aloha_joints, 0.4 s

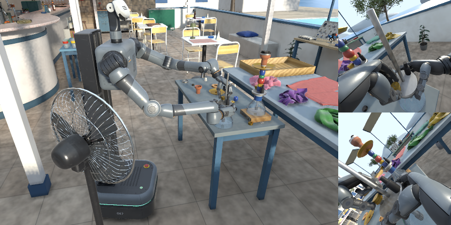R joints 35 9 -12 59 95 -42 12, 698 28 846, -6 99 -9, 99 5 -12, 81, tips 16 -6 124, 28 98 124, 6 83 124, -16 87 121. L joints 49 36 -45 86 51 -59 37, 689 65 887, -7 -26 -96, -96 27 0, 23, tips 17 -26 124, 25 -65 124, 6 -65 125, -13 -41 57. Torso joints 620. Base. Camera 456 -1365 1492, -7 89 -45, 100 8 -1
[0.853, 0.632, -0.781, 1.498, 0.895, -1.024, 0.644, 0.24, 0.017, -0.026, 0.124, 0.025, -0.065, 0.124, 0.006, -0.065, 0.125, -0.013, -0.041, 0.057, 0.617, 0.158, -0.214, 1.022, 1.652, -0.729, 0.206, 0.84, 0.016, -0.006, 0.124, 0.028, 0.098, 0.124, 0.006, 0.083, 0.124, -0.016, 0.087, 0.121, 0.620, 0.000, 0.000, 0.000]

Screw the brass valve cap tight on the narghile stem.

[0.813, 0.512, -0.822, 1.539, 0.394, -1.297, 1.373, 0.32, 0.017, -0.025, 0.123, 0.025, -0.068, 0.124, 0.006, -0.067, 0.125, -0.013, -0.040, 0.064, 0.625, 0.156, -0.207, 0.997, 1.659, -0.737, 0.193, 0.68, 0.016, 0.014, 0.127, 0.026, 0.076, 0.125, 0.005, 0.083, 0.124, -0.016, 0.087, 0.121, 0.620, 0.000, 0.000, 0.000]
